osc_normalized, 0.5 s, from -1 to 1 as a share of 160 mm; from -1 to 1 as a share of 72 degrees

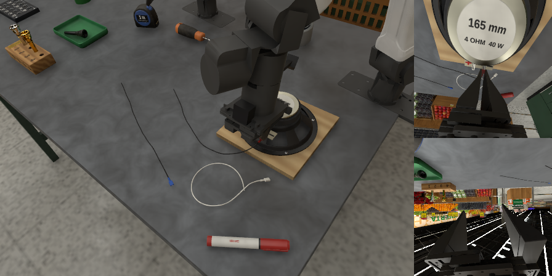R 285 -313 144, 85 9 -52, -19 97 -14, 75. L 372 206 60, 19 1 -98, -10 99 -1, 7. Camera 675 442 515, -37 -52 -77, -73 67 -10

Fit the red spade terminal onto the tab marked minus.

[0.000, 0.000, 0.000, 0.000, 0.000, 0.000, -1.00, -0.003, 0.013, 0.009, 0.006, 0.003, 0.001, 0.18]
